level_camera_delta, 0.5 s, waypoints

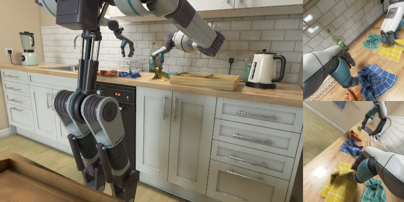R 50 136 1512, 0 100 0, -88 0 48, 0, tips 20 45 154, 29 65 155, 6 65 155. L -193 43 1614, 0 100 1, -68 0 -73, 45, tips 22 -25 153, 30 -91 154, 6 -91 155. Base. Camera 1128, 1 25 97, 100 -3 0

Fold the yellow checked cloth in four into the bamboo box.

R509449487500500500500t505533487i500482492m501488494 L500501500500500500501t500500500i500500500m500500500 B500500500
